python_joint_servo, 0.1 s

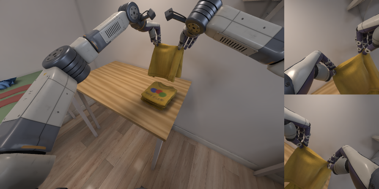R joints 111 27 -83 84 51 -78 75, 707 -99 326, 45 9 -89, 87 -25 42, 1, tips 16 40 124, 22 54 127, 5 58 125, -12 49 121, -28 50 109. L joints 105 15 -74 47 95 -52 2, 768 22 328, 26 -36 -90, -78 47 -41, 0, tips 16 -38 124, 22 -53 126, 6 -54 126, -13 -47 122, -28 -49 109. Torso joints 534. Base. Head 9 40. Camera 134 13 455, 76 12 -64, 16 -99 0
right.servo_j([1.936, 0.466, -1.447, 1.459, 0.898, -1.364, 1.307])
right.gripper.move(0.001)
right.move_thumb(0.016, 0.040, 0.124)
right.move_index(0.022, 0.054, 0.127)
right.move_middle(0.005, 0.058, 0.125)
right.move_ring(-0.012, 0.049, 0.121)
right.move_little(-0.028, 0.050, 0.109)
left.servo_j([1.836, 0.270, -1.299, 0.826, 1.665, -0.916, 0.041])
left.gripper.move(0.000)
left.move_thumb(0.016, -0.038, 0.124)
left.move_index(0.022, -0.053, 0.126)
left.move_middle(0.006, -0.054, 0.126)
left.move_ring(-0.013, -0.047, 0.122)
left.move_little(-0.028, -0.049, 0.109)
torso.move(0.534)
base.move(0.000, 0.000, 0.000)
head.move(0.160, 0.700)

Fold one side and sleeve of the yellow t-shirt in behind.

right.servo_j([1.933, 0.497, -1.440, 1.471, 0.902, -1.357, 1.288])
right.gripper.move(0.000)
right.move_thumb(0.020, 0.078, 0.103)
right.move_index(0.018, 0.027, 0.114)
right.move_middle(0.005, 0.049, 0.121)
right.move_ring(-0.012, 0.049, 0.122)
right.move_little(-0.028, 0.051, 0.109)
left.servo_j([1.835, 0.249, -1.301, 0.824, 1.649, -0.897, 0.061])
left.move_thumb(0.021, -0.075, 0.104)
left.move_index(0.019, -0.029, 0.115)
left.move_middle(0.005, -0.042, 0.120)
left.move_little(-0.027, -0.049, 0.109)
